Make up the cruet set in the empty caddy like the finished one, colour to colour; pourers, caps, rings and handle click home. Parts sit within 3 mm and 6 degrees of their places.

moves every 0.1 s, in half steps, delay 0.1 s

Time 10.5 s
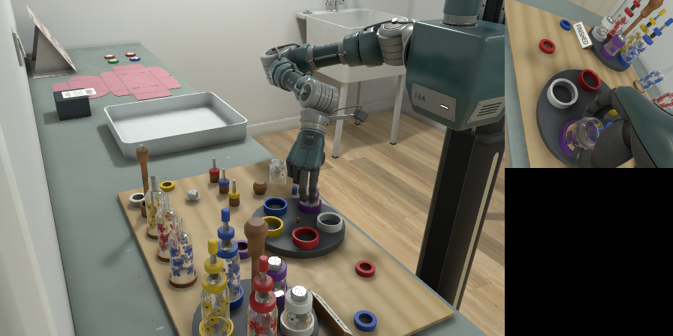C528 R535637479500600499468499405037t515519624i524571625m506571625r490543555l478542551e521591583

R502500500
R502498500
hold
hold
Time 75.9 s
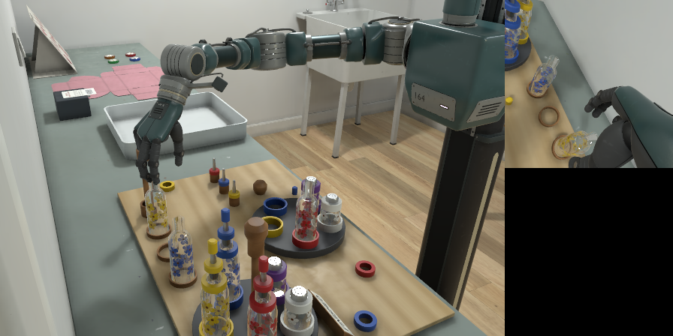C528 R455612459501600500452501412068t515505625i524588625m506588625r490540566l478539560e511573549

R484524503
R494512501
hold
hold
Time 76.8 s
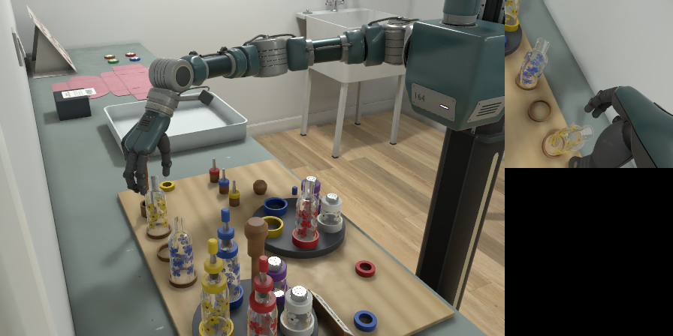C528 R449620460500600500452500412065t515506625i524587625m506587625r490540566l478539560e512576546

R504544499t500504500i500495500m500495500
R504536499t500504500i500495500m500495500
R502524500t500504500i500495500m500495500
R502512500t500504500i500495500m500495500
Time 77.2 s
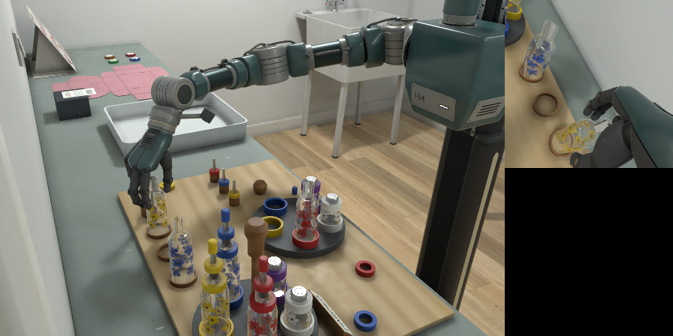C528 R450629460501600500452500412054t515511625i524580625m506580625r490540566l478539560e512581546

Rt500504500i500495500m500495500
Rt500504500i500495500m500495500
Rt500504500i500495500m500495500
Rt500504500i500495500m500495500
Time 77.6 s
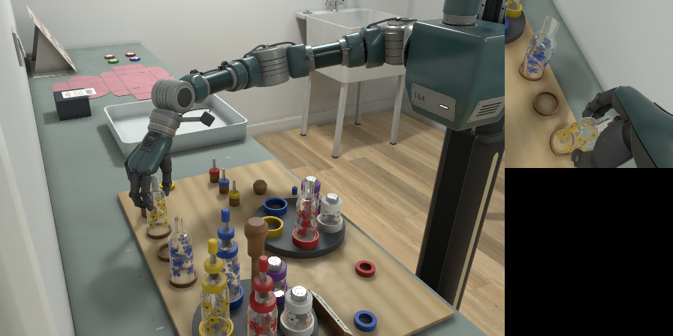C528 R450630460500600500452500412044t515516625i524574625m506574625r490540566l478539560e513582546

Rt500505500i500495500m500495500
Rt500505500i500495500m500494500
Rt499500500i500494500m500500499
Rt500505499i499498499m500497499
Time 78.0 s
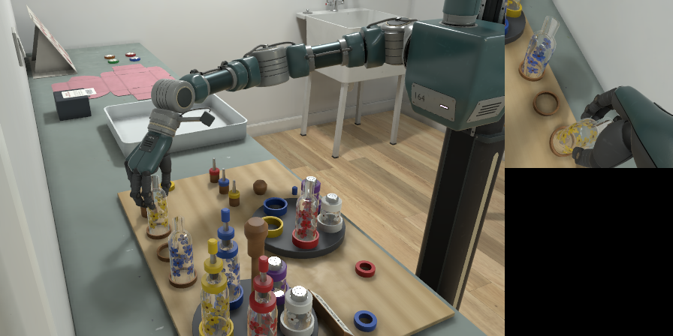C528 R450630460500600500452500412037t515518625i524569626m506570626r490540566l478539560e513582546

Rt501514497i499495498m500494497r500500498l501501498
R504488499t502522495i499493498m500491497r500500497
R506468499t501516497i499493499m500492498l501501497
R520452499t501517497i499492499m500491498r500500497
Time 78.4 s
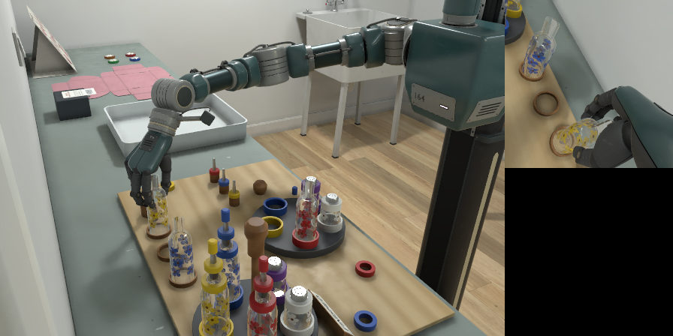C528 R450630460501600500452500412035t515520624i524569625m506570625r490540565l479540558e513582546

R548450496t501516497i499492498r500500497l500500498e495476529
R576460495t501519496i499491498m499490497l500500498e498480545
R594468494t502521495i499490497m499489496r500500497l500500498e500488547
R604476492t502522495l500501498e501492540
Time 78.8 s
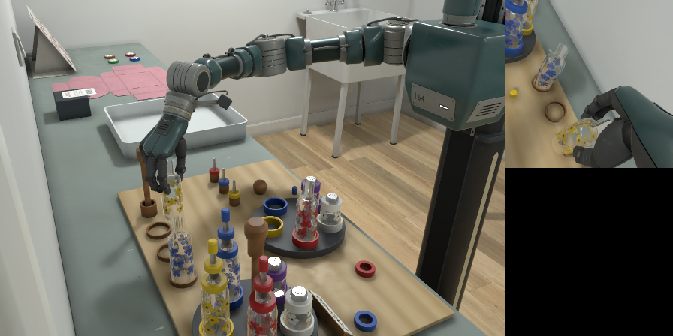C528 R461620460500600500452500413034t515520624i524569626m506570626r490540561l479540555e512577552

R606482492i498490497m500489496r500501497l500501498e502494532
R606484492r500501497l500501498e503496526
R608486489e501492518
R608490491r500501498l500501498
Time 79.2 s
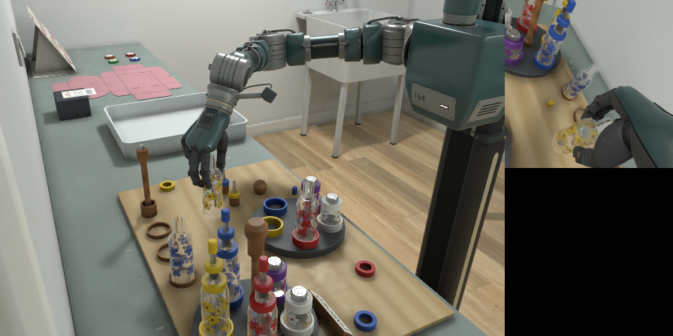C528 R480616458500600500451500413034t515520624i524568625m506570625r490541558l478541553e512576560

R608492491
R598498493
R584506493r499502499
R564514493
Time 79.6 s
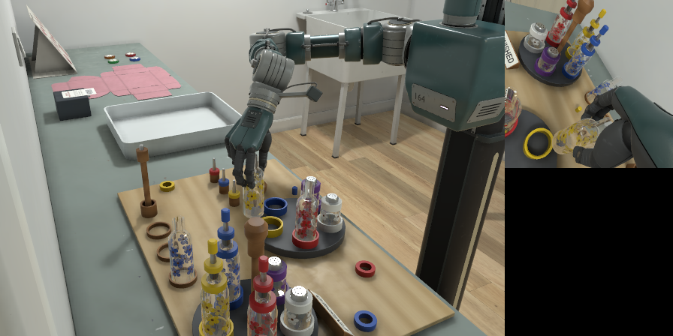C528 R504615457500600500451500413034t515520624i523568625m506570625r490542556l478542551e512575562

R542522495
R522520498
hold
hold
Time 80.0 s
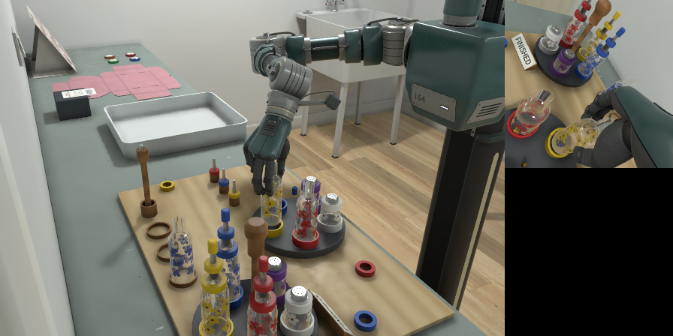C528 R511619456500600500451500413034t515520624i523568625m506570625r490543556l478542551e512578560

hold
hold
R502500498
R499504496
R502508498
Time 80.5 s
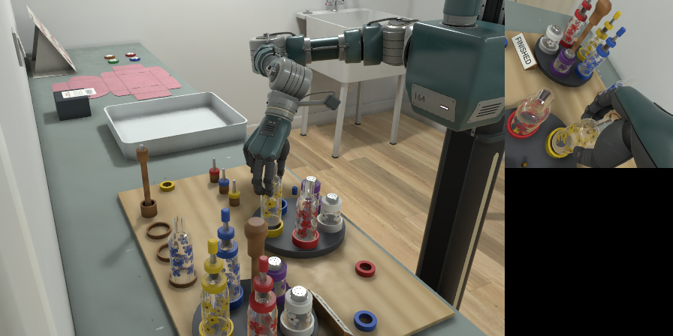C528 R511619456500600500451500413034t515520624i523568625m506570625r490543556l478542551e512578560

R502510500
R504510499
R502510500
R502510498
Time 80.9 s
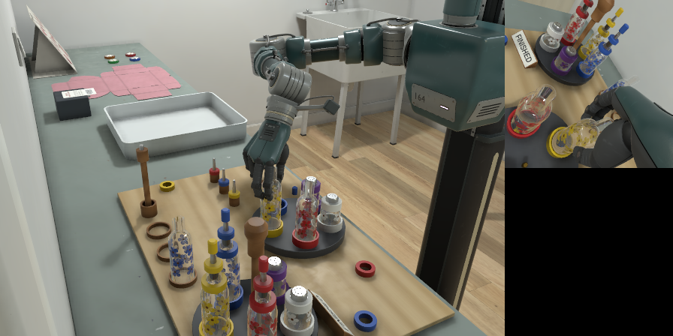C528 R511622456500600500451500413034t515520624i523568625m506570625r490543556l478542551e512579560

R502510500
R504510499
R504510499
R504510499
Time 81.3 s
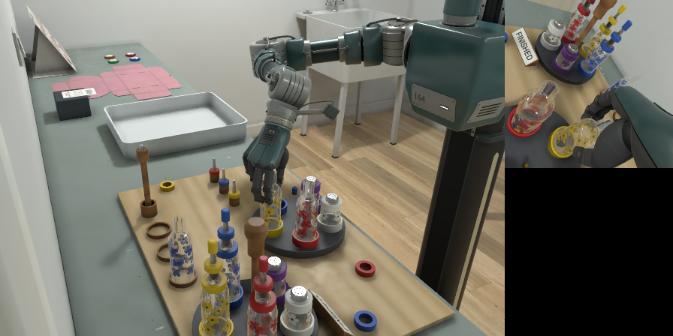C528 R511624456500600500451500413034t515520624i523568625m506570625r490543556l478542551e513580560

R502510500
R502510500
R502514500
R502498500
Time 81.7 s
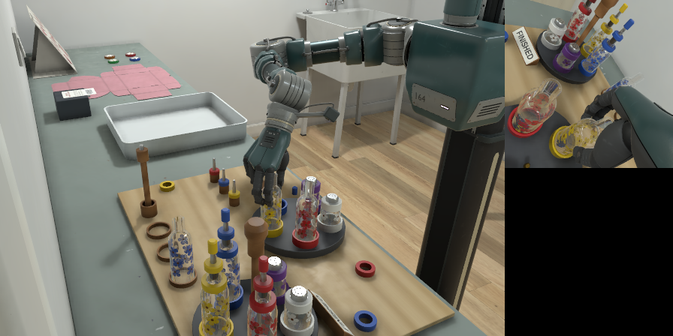C528 R511625456500600500452500413034t515520624i523568625m506570625r490543556l478542551e513581560

hold
hold
hold
hold
R502500500
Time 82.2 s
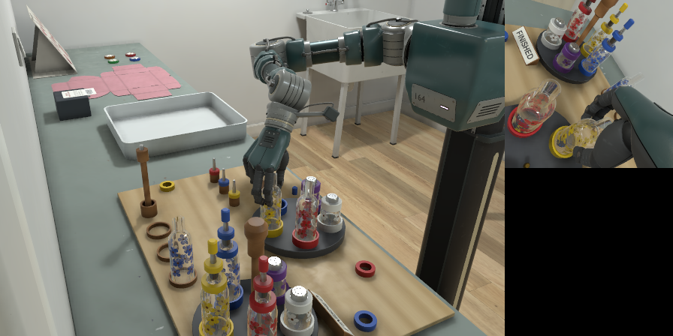C528 R511625456500600500451500413034t515520624i523568625m506570625r490543556l478542551e513581560

Rt501514497i500494498m500494498
R502498500t500502500i500499500m500499500
Rt500499500i500501500m500501500
Rt500498500i499501500m500501500
Rt500498500i499502500m500502500
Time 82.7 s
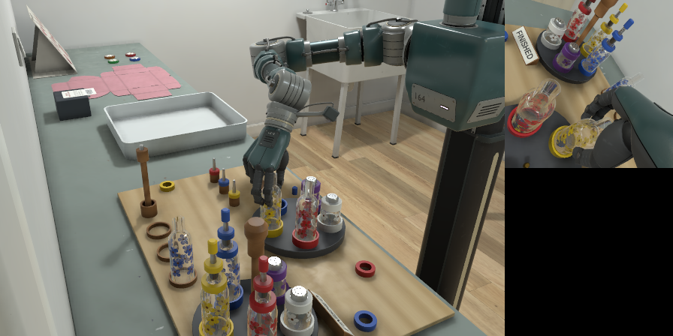C528 R511625456500600500451500413038t515518625i524570625m506571625r490543556l478542551e513581560

Rt500498500i500503500m500502500
Rt500494500i500509500m500508500r500498502l500499502
Rt500496500r500499504
Rt500498500r500498507l501498506
Rt500502500i500501500m500501500l501499503
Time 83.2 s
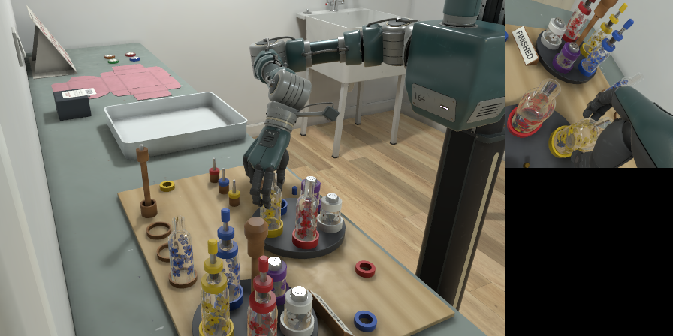C528 R511625456500600500451500413051t515513625i523578625m506579625r490542558l478541553e513581560

R502486500t500497500i500505500m500505500r500500504l501497504
R502468500t500492500i500509500m500509500r500500502l501499503
R502446500r500500502
R504430497r500500502
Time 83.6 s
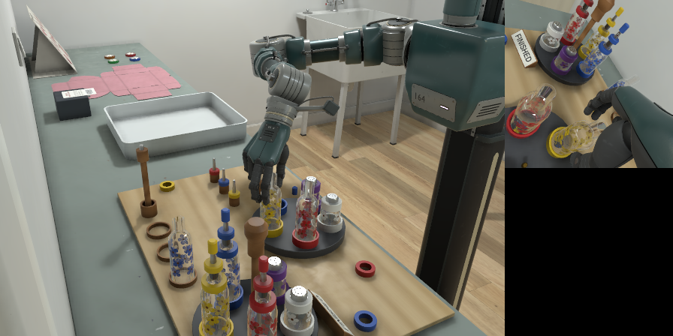C528 R511621456500600500451500413061t515509625i523585625m506585626r490541564l479538558e512580560

R492424489500504500500l500500501
R476426478500510500500t500499500r500499501l500500501
R455448461500516500500e496466454
R436474446500518500500r500499501e496478444
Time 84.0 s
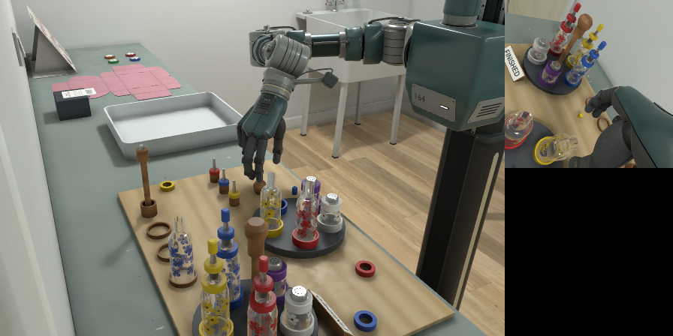C528 R507605453500600500447500415068t515506625i523588625m506588625r490541565l479539559e511573557

R424496438500520500500e501490435
R422504437500520502500
R424504436498520502500
R424514438500520502500
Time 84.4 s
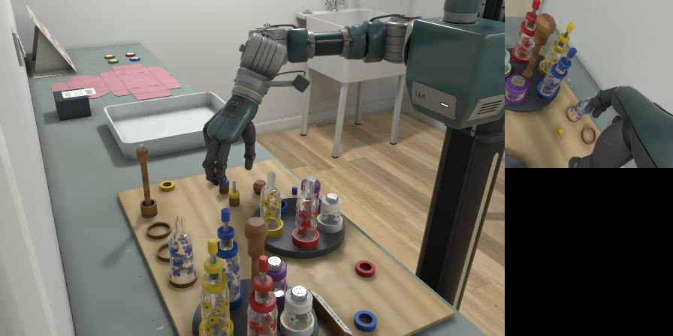C528 R491604440501600501436501423068t515505625i523588625m506588625r490540566l479539559e511569543

R424516438500520502500
R424522438498520502500
R436532448498520502500
R450540460499518504500
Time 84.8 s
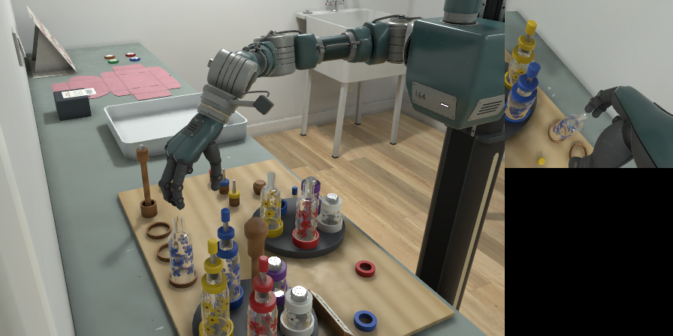C528 R477607428501600500426501432068t515505625i523588625m506588625r490540566l479539559e515570526

R469542475499514504500
R485538486500510502500
R495524495500506502500
R502510500
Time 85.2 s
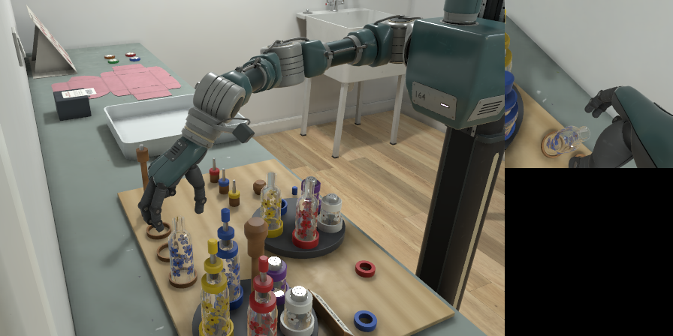C528 R469616422501600501419501441068t515505625i523588625m506588625r490540566l479539559e519572515

R504502501
hold
R502500500i500499500m500499500
R504514501t500504500i500495500m500495500
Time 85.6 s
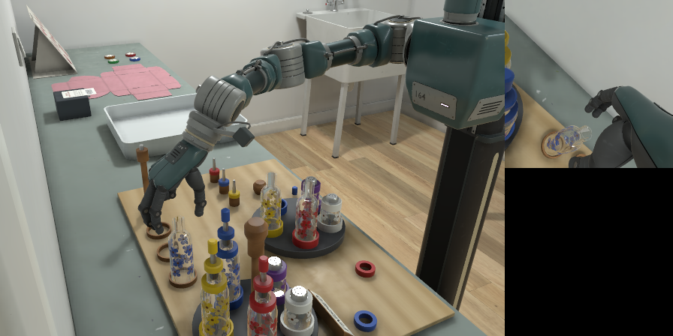C528 R469617422500600500419500441068t515505625i523588625m506588625r490540566l479539559e520573515

R505534503
R505546503t500504500i500495500m500495500
R502546502t500504500i500495500m500495500
R502540500t500504500i500495500m500495500
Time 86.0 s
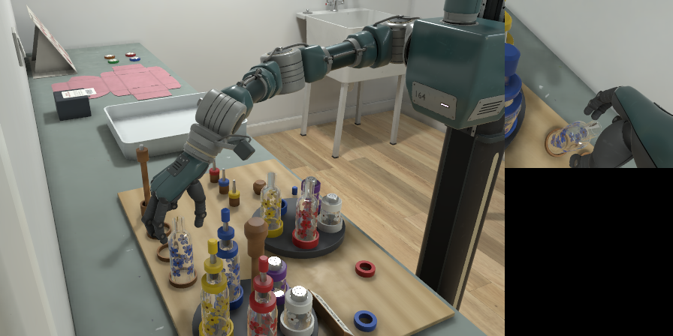C528 R469625423500600500419500441059t515509625i523583625m506583625r490540566l479539559e520576515

R504530499t500504500i500495500m500495500
R506518499t500504500i500495500m500495500
Rt500504500i500495500m500495500
Rt500504500i500495500m500495500
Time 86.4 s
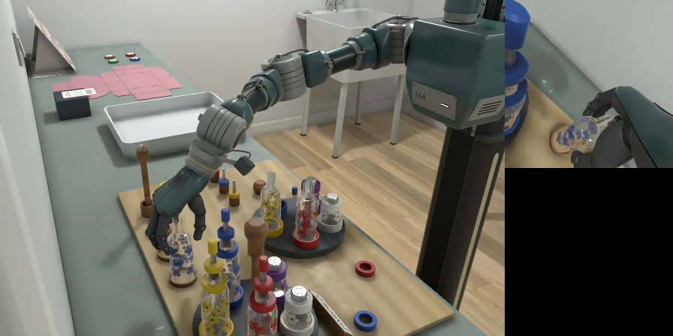C528 R469630423500600500419500441048t515514625i523576625m506577625r490540566l479539559e520580515

Rt500504500i500495500m500495500
Rt500504500i500495500m500494500
Rt500505500i500495500m500494500
Rt500505500i500495500m500499500
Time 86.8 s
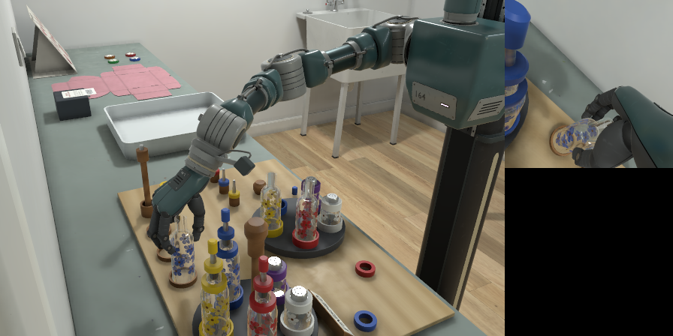C528 R469630423500600500419500441038t515518625i523571625m506571626r490540566l479539559e520580515

Rt500505499i500499500m500498499
Rt501513498i500495499m500494498r500501498l500501498
R502488502t501519496i499492498m500490497r500500497l501500497
R504466501t501515497i499493498m500491497
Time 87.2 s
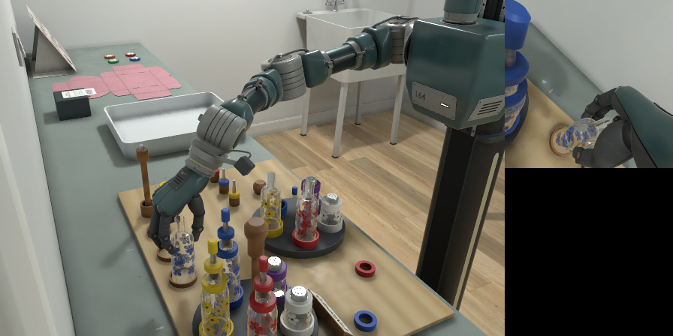C528 R469630423500600500419500441036t515520624i524570626m506571626r490540565l478539559e520580515

R512446512t501517497i499491498m500490497r500500497l501501497
R527436528500502500500r500500497l501501497e481474540
R540434546t501519496i499490498m499489497e474472559
R550432556500502500500t502522494i499489497m499488496r500500497l500500498e474472570
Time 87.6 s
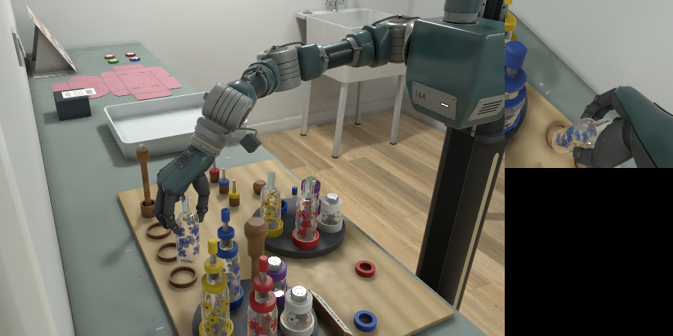C528 R472619427500600500419500442035t515520625i524569625m507570625r490540561l479540555e518576520

R558436563t502523494l500500498e478478571
R562436566500502498500r500501497l500500498e482476572
R562438566502504498500i498489497l500501498
R563440568
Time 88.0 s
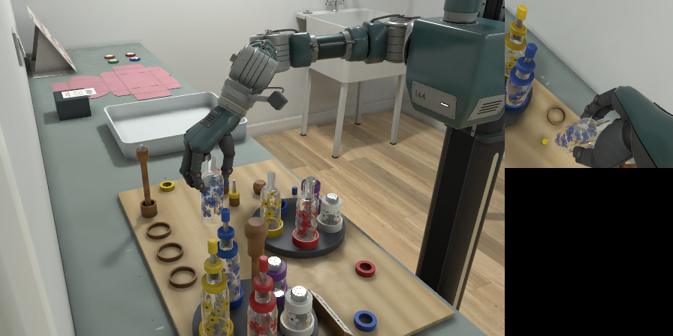C528 R482607438499600499418499443034t515520624i524569625m506569626r490540559l479540553e513571536

R562440566r500501498
R563442568500502498500
R563440568e499472555
R563442568502502500500e501466555
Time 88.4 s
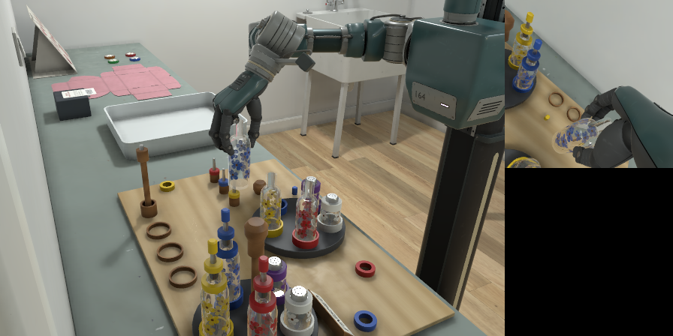C528 R496593455500600499417499445034t515520624i524569625m506569626r490542557l478541551e511566549

R565456570502502500500r500502499l500501499
R568480573502502498500
R558518565502502498500
R545562549
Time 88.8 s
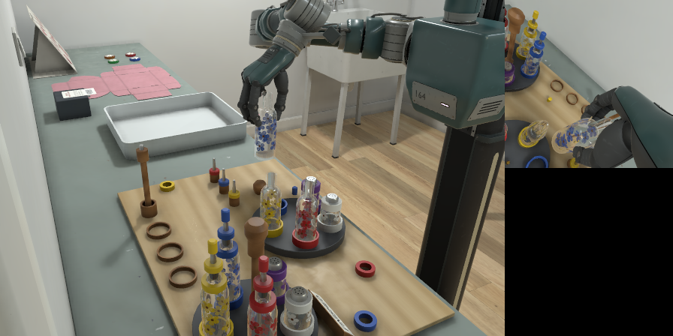C528 R509587470499600499416499446034t515520624i524569625m506569626r490543556l478542551e512562561

R530592529502502498500
R519604515
R511596506502502500500e505546519
R508582501500502500500e506538511
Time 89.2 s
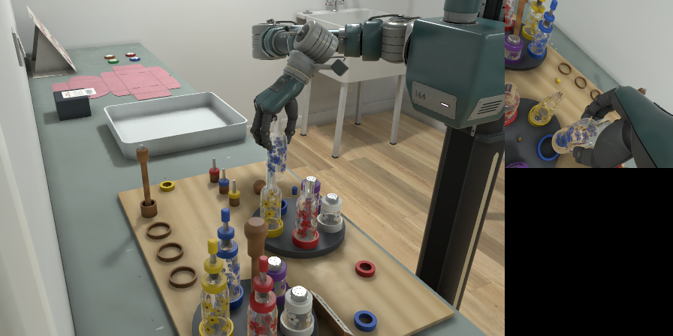C528 R514606476500600500415500447034t515520624i524569625m506569626r490543556l478542550e513571569

R504562499500502500500e505530507
R502546500e505522503
R502526500
R504510499
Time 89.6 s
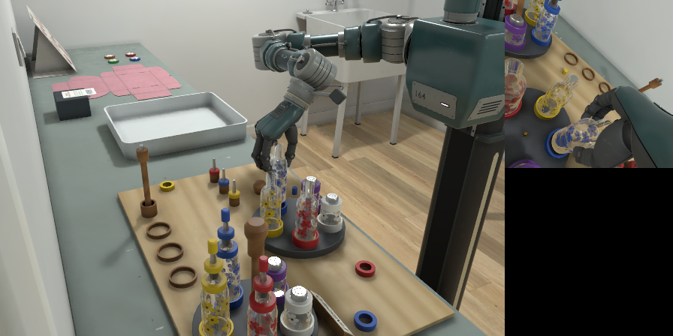C528 R514619476500600500415500448034t515520624i524569625m506569626r490543556l478542550e514577570

hold
R502498500
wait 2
R502500502
R500504502
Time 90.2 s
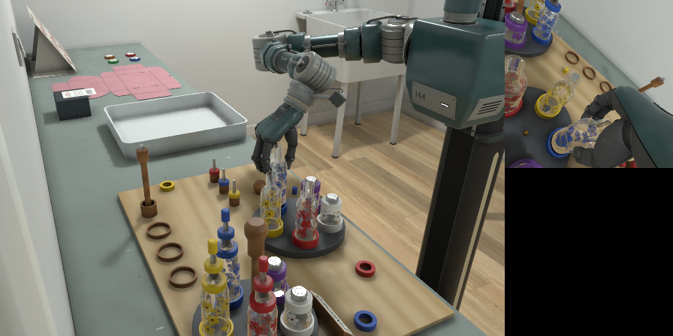C528 R514619476500600500415500448034t515520624i524569625m506569626r490543556l478542550e514578570

R502508502
R502510500
R504510499
R504510499
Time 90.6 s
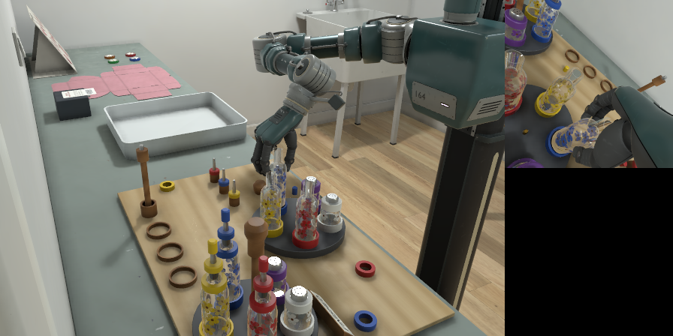C528 R514621477500600500415500448034t515520624i524569625m506569626r490543556l478542550e514579571

R504510497
R502510498
R502510500
R502510500
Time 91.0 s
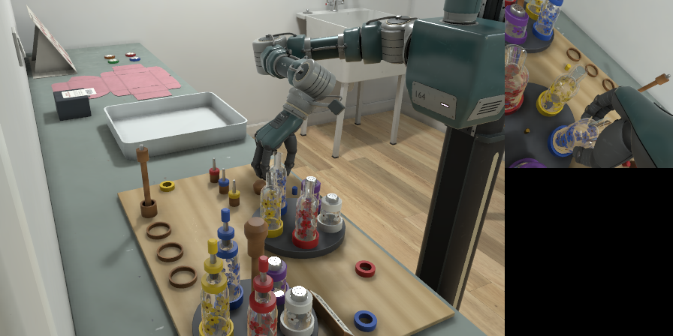C528 R514624477500600500415500448034t515520624i524569625m506569626r490543556l478542550e515581571

R504510499
R504510499
R504512499
R502514502
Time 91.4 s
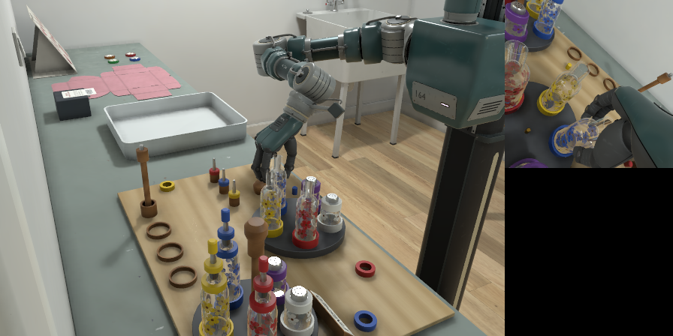C528 R514625477500600500415500448034t515520624i524569625m506569626r490543556l478542550e515582571

R502498500
hold
Rt501522495i498488497
hold
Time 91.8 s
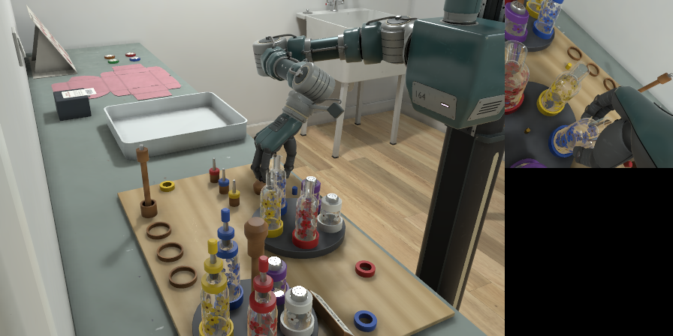C528 R514625476500600500415500448034t516520624i524569625m506569625r490543556l478542550e515582571

hold
hold
R504498501t500511498i499494499m500494498
Rt500501500i501500500m500499500
R502498500t500499500i500501500m500501500
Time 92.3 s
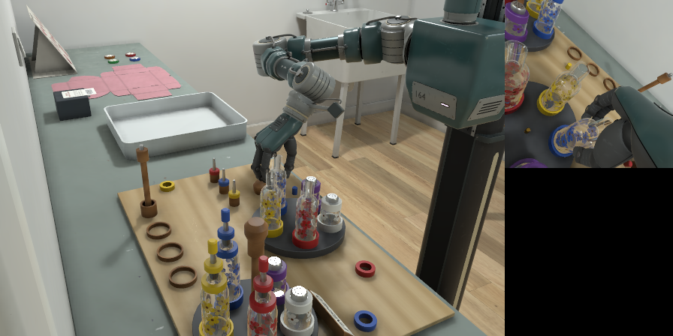C528 R514625477500600500415500448034t515520624i523569625m506569625r490543556l478542550e515582571

Rt500499500i500502500m500502500
Rt500498500i499502500m500502500
Rt500498500i500503500m500503500
Rt500493500i500508500m500509500r500498504l500499503
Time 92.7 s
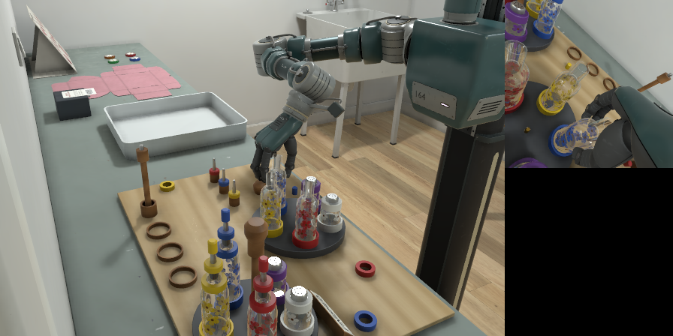C528 R514625477500600500415500448038t515518625i523571626m506571626r490543556l478542550e515582571

Rt500496500
Rt500498500m500506500r500498507l501498506
Rl500499503
R504490499t500498500i500503500m501502500l501498504
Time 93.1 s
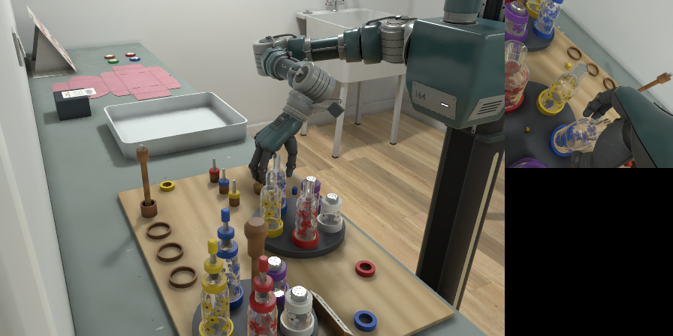C528 R514625477500600500415500448052t515513625i523579626m506580626r490541560l478541554e515582571

R504470499r500500502l501499503
R502446500r500500502
R502426498l500500502
R510416490r500500502
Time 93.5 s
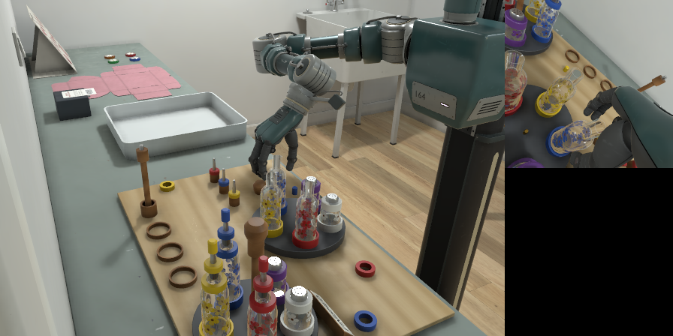C528 R514621477500600500415500448055t515512625i523581626m507582626r490541564l479539558e514579571

R525418471r500499501e487454458
R546438449500498500500
R563468430
R571494419500498502500
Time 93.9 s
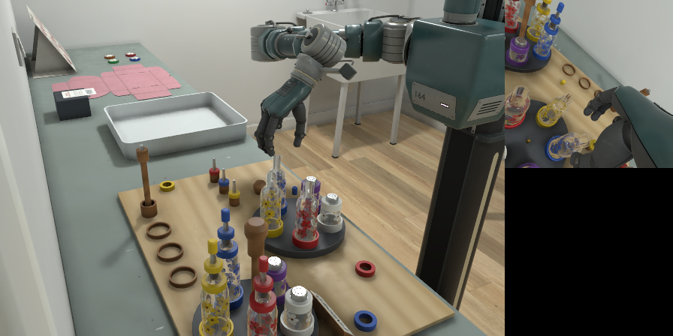C528 R519603471500600500415500448056t515511625i523582626m507582626r490540566l479539559e512570562

R575510416500496502500
R577516418e508502395
R575520420500496500500e517502398
R573522420e523494401
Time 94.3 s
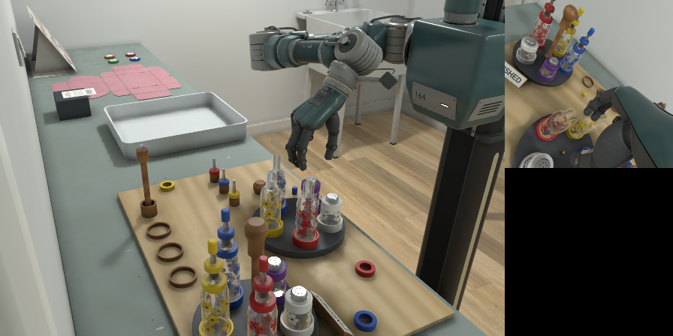C528 R535604454500600500416500446056t515511625i523582626m507582626r490540566l479539559e512570538

R574534422500498500500e528486404
R566548427500498500500e528500418
R556568439500496500500e531526432
R544582452e528544450
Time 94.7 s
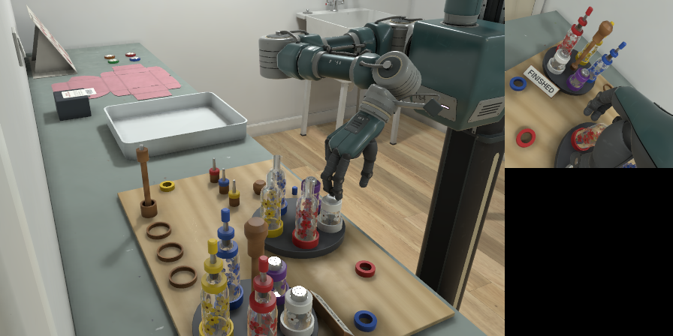C528 R548610440500600500417500444056t515511625i523582626m507582626r490540566l479539559e518569517

R535598466498496500500e523552468
R524600477
R514588489500498500500e513562496
R508568497500498500500
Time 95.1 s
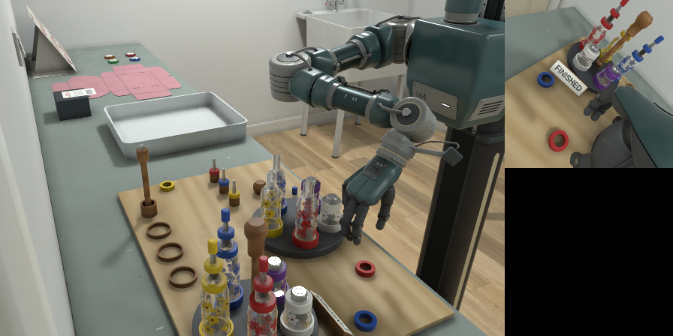C528 R557631429500600500418500442056t515511625i523582626m507582626r490540566l479539559e524579508

R504552499
R502532500
R502514500
hold
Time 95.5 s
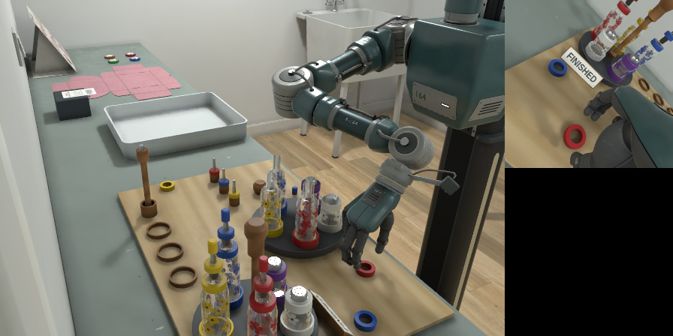C528 R558643429500600501419500441056t515511625i523582626m507582626r490540566l479539559e526587509

hold
R504516501t500505500i500495500m500494500
R504532501
R504532501t500505500m500494500
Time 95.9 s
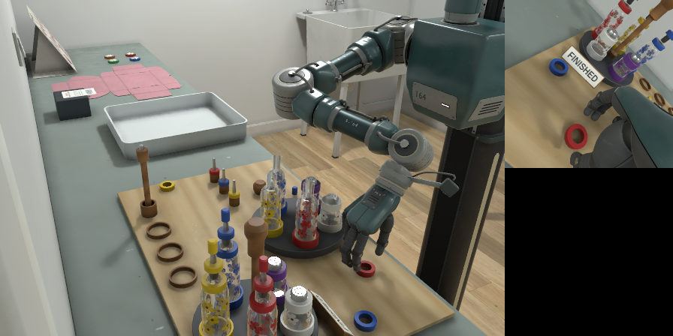C528 R558644429500600500419500442054t515512625i523581626m507581626r490540566l479539559e526588509

R502522500t500504500i500495500m500494500
R502512500t500504500i500495500m500494500
R502504500t500504500i500495500m500494500
Rt500504500i500494500m500494500
